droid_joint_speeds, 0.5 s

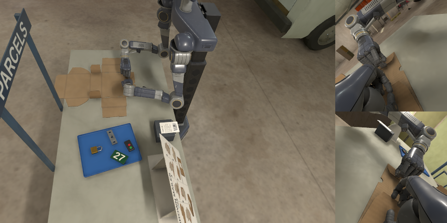R joints 30 0 -29 95 50 -95 -87, 340 -58 8, 0 23 -97, 0 97 23, 13, tips 16 28 103, 18 68 109, 6 43 70, -10 41 63, -22 40 57. L joints 89 15 -100 95 64 -82 -80, 340 65 6, 0 -24 -97, 0 97 -24, 0, tips 18 -38 103, 20 -52 104, 7 -44 68, -10 -41 61, -21 -40 55. Torso joints 597. Base. Camera 407 1045 1117, -22 -55 -80, -97 18 15

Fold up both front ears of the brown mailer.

[-0.04, 0.15, 0.00, 0.39, -0.01, -0.30, 0.42, 0.70, -0.005, -0.020, 0.003, -0.006, 0.033, 0.002, 0.000, 0.000, 0.008, 0.000, -0.001, 0.008, -0.001, 0.000, 0.004, -0.40, 0.15, 0.43, 0.38, 0.01, -0.25, 0.44, 0.71, -0.006, 0.044, 0.007, -0.008, -0.052, 0.007, 0.000, 0.000, 0.013, 0.000, 0.001, 0.008, 0.000, 0.000, 0.006, 0.001, 0.000, 0.000, 0.000]
